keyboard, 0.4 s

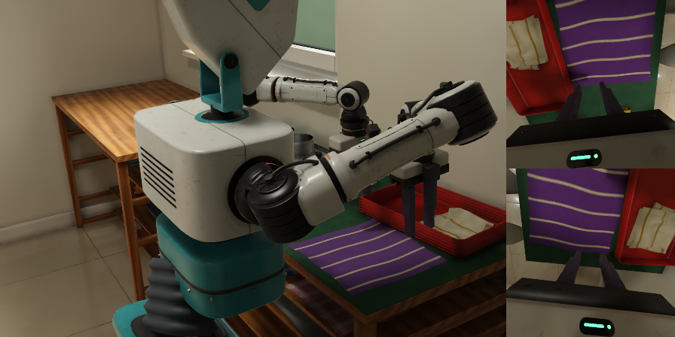R 341 596 1163, 6 100 3, 87 -7 48, 45. L 237 595 1356, 6 100 4, -87 7 -49, 45. Base. Camera 702, -2 35 94, 100 5 0

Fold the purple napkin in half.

R> a36 f39 s22 k1 j3 L> a41 f40 s11 k2 j3
